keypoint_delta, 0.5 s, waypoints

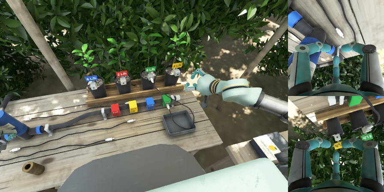R 240 479 477, -32 57 75, -77 -63 15, 31, tips 0 -24 133, 20 12 133, -20 12 133. L -638 598 211, -21 96 16, 11 19 -98, 31, tips 0 23 133, 20 -12 133, -21 -11 133. Base. Camera 682, 0 78 63, 100 0 0

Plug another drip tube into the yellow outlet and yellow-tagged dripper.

R500500500503503499497497500t500500501i500500500m500500500 L507583497500500498495499497t500500500i500501500m499499500 B500500500
